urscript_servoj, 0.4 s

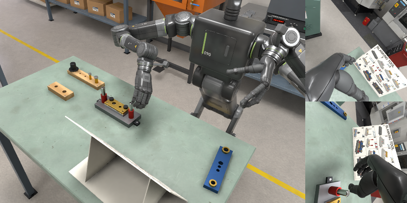R joints 69 52 -69 124 52 -69 10, 455 -151 141, 32 -22 -92, 59 81 0, 38, tips 15 20 124, 21 73 126, 4 73 125, -12 73 122, -28 75 109. L joints 69 59 -25 138 69 -103 144, 404 214 370, 57 -68 -47, -55 -73 40, 96, tips 15 12 123, 21 -106 124, 4 -106 125, -13 -107 122, -28 -104 102. Torso joints 345. Base. Camera 1087 369 816, -63 -45 -63, -61 79 5
servoj([1.2062, 0.9096, -1.1976, 2.1660, 0.9119, -1.1991, 0.1711]) # right
rq_move(154) # right
set_thumb([0.015, 0.020, 0.124]) # right
set_index([0.021, 0.073, 0.126]) # right
set_middle([0.004, 0.073, 0.125]) # right
set_ring([-0.012, 0.073, 0.122]) # right
set_little([-0.028, 0.075, 0.109]) # right
servoj([1.2003, 1.0293, -0.4341, 2.4133, 1.1958, -1.7996, 2.5200]) # left
rq_move(0) # left
set_thumb([0.015, 0.012, 0.123]) # left
set_index([0.021, -0.106, 0.124]) # left
set_middle([0.004, -0.106, 0.125]) # left
set_ring([-0.013, -0.107, 0.122]) # left
set_little([-0.028, -0.104, 0.102]) # left
set_torso([0.345])
set_base([0.000, 0.000, 0.0000])

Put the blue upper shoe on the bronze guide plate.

servoj([1.2436, 0.6123, -1.2378, 1.9453, 1.0031, -1.2256, 0.0693]) # right
rq_move(153) # right
set_index([0.021, 0.073, 0.125]) # right
set_base([0.000, 0.000, -0.0006])
